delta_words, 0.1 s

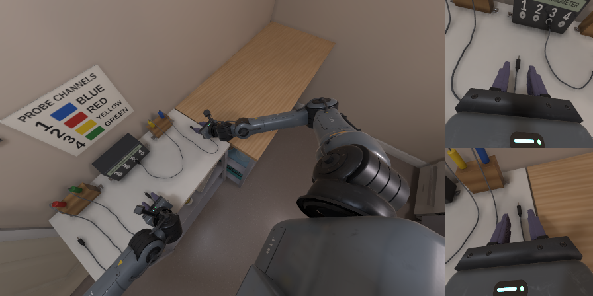R -126 659 449, -67 56 49, 59 -1 81, 38. L -309 667 81, -67 57 48, 59 0 81, 37. Base. Camera 721, 0 90 44, 100 0 0

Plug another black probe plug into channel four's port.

R right 0 L left 17 down 15 away 12 tipaway 0 B500500500
